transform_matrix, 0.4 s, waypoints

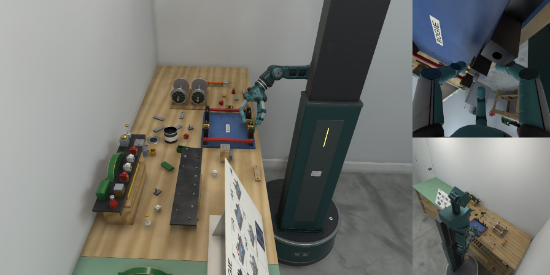R -101 316 53, -56 10 -82, -6 -100 -8, 64, tips 0 -41 153, 35 20 153, -35 20 152. Base. Camera -1366 502 854, 81 2 -58, 3 -100 1
matrix: 0.825 -0.060 -0.561 -0.101 -0.007 -0.995 0.096 0.316 -0.565 -0.075 -0.822 0.053; gripper: 0.064; thumb: 0.000 -0.041 0.153; index: 0.035 0.020 0.153; middle: -0.035 0.020 0.152
base: 0.000 0.000 0.000

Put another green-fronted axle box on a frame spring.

matrix: 0.929 -0.035 -0.368 -0.100 -0.016 -0.998 0.057 0.317 -0.370 -0.047 -0.928 0.083; thumb: 0.000 -0.042 0.153; index: 0.035 0.019 0.152
